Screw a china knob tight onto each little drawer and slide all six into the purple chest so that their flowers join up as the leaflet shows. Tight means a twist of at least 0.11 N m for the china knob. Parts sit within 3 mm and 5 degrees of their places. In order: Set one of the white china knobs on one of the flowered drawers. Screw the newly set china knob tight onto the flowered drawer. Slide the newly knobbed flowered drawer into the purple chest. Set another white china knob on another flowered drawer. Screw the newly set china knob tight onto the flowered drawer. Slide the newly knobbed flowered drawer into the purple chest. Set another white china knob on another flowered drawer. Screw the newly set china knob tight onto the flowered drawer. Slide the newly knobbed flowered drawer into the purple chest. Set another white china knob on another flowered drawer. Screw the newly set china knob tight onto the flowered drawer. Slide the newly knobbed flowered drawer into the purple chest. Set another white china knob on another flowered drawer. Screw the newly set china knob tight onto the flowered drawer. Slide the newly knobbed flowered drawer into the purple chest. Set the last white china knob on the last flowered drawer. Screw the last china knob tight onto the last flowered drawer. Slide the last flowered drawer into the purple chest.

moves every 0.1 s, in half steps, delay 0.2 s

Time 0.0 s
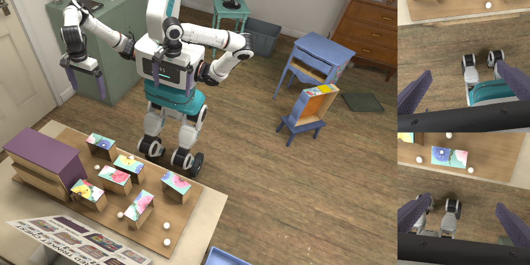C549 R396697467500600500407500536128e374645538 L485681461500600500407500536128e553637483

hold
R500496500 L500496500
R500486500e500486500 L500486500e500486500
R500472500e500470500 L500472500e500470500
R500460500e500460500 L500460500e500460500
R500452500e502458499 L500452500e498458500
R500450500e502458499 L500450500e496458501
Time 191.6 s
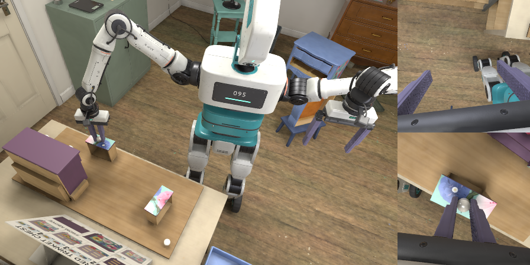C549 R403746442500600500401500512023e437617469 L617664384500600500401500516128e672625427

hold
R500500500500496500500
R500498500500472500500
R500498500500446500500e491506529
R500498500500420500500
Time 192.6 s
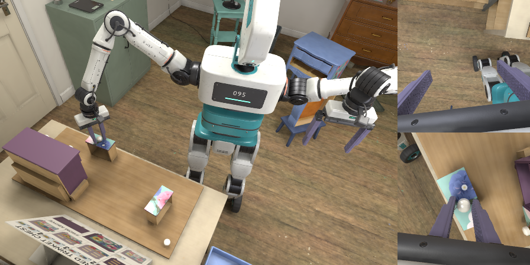C549 R403746442501600500433500426032e433621480 L617664384500600500401500516128e672625427

R500498500500394500500
R500500500500394500500
R500502500500394500500
R500500500500394500500
R500500500500394500500
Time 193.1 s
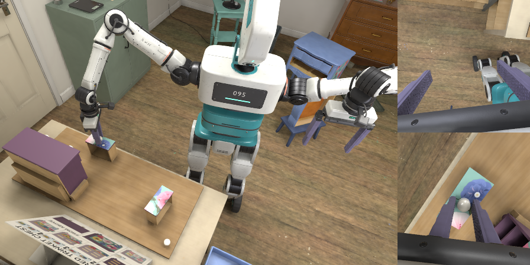C549 R403746442500600500529500404032e430627490 L617664384500600500401500516128e672625427

R500500500502394500500
R500500500500394500500
R500500500500396500500
R500500500500396500500
R500500500500394500500
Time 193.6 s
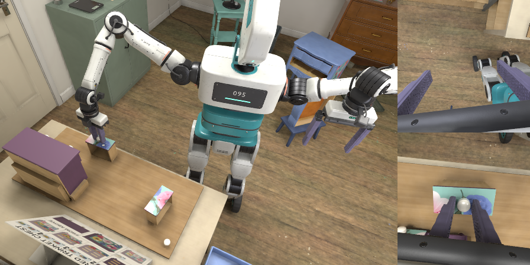C549 R403746442500600500599500484032e429633496 L617664384500600500401500516128e672625427

R500500502500392500500
R502500500500392500500
R500502500500394500500
R500502500500394500500
R500500500500394500500
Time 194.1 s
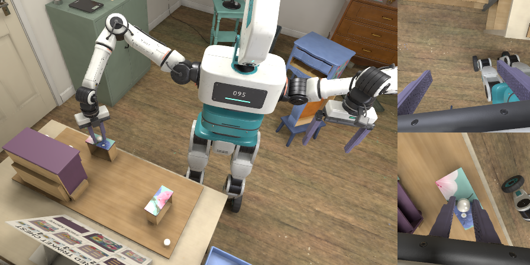C549 R403746442500600500572500569032e428637500 L617664384500600500401500516128e672625427

R500500500502394500500
R500500500502394500500
R500500500500398500500
R500500500500418500500
R500500500500444500500
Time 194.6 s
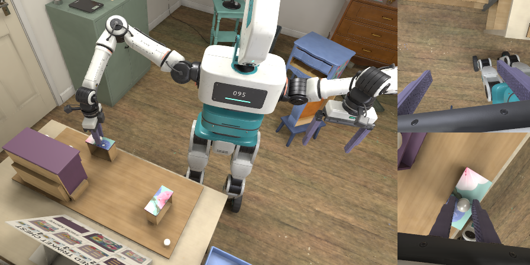C549 R403746442500600500479500598032e427640503 L617664384500600500401500516128e672625427

R500500500500472500500
R500500500
hold
R500500500500500500468
hold
hold
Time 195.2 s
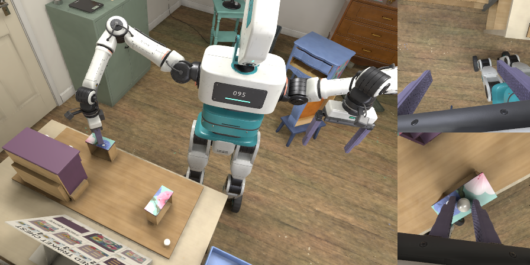C549 R403746442500600500454500589032e427641503 L617664384500600500401500516128e672625427

hold
hold
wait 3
R500502500500516500500
R500506500500536500500
R500506500500564500500
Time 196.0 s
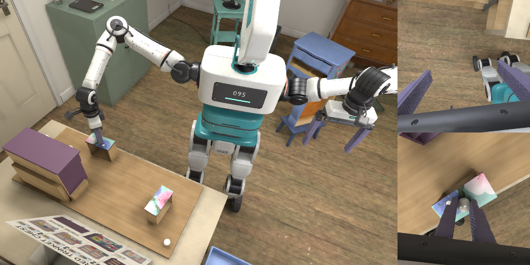C549 R403746442500600500456500590023e427641503 L617664384500600500401500516128e672625427

R500506500500588500500
R500506500500598500500
R500506500500600500500e499498496
R500506500500602500500
R500506500500602500500
